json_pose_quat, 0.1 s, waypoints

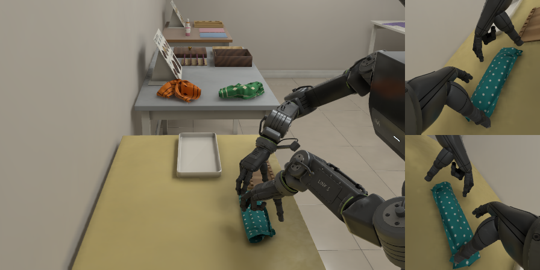R 455 -63 57, 1 8 -100, 81 58 6, 81, tips 13 -11 103, 19 89 104, 5 90 105, -8 34 55, -18 32 50. L 449 63 56, 2 -8 -100, -88 47 -6, 81, tips 13 10 103, 19 -89 104, 5 -89 105, -8 -34 56, -18 -33 50. Base. Camera 635 969 663, -3 -92 -39, -100 3 1
{"right": {"position": [0.455, -0.063, 0.057], "rotation": [0.015, -0.454, -0.890, -0.040], "gripper": 0.081, "thumb": [0.013, -0.011, 0.103], "index": [0.019, 0.089, 0.104], "middle": [0.005, 0.090, 0.105], "ring": [-0.008, 0.034, 0.055], "little": [-0.018, 0.032, 0.050]}, "left": {"position": [0.449, 0.063, 0.056], "rotation": [0.013, 0.515, -0.856, 0.041], "gripper": 0.081, "thumb": [0.013, 0.010, 0.103], "index": [0.019, -0.089, 0.104], "middle": [0.005, -0.089, 0.105], "ring": [-0.008, -0.034, 0.056], "little": [-0.018, -0.033, 0.050]}, "base": [0.000, 0.000, 0.000]}

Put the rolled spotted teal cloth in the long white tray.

{"right": {"position": [0.461, -0.048, 0.047], "rotation": [0.027, -0.535, -0.844, -0.021], "middle": [0.006, 0.089, 0.105], "little": [-0.018, 0.033, 0.050]}, "left": {"position": [0.454, 0.049, 0.046], "rotation": [0.027, 0.599, -0.800, 0.026], "thumb": [0.013, 0.010, 0.104], "index": [0.019, -0.089, 0.105], "little": [-0.018, -0.033, 0.049]}, "base": [0.001, 0.001, 0.000]}
